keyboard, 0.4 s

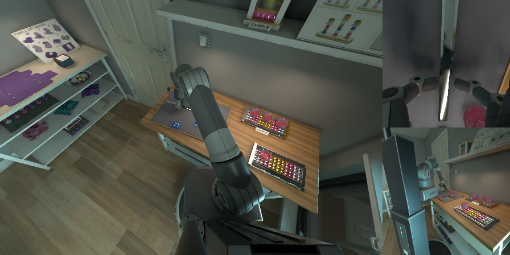R -77 789 712, 2 100 4, 37 -5 93, 30, tips 0 -28 158, 30 124 157, 0 25 160, -30 124 157. Camera 824, 0 85 53, 100 0 0

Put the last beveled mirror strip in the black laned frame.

> d1 f14 x1
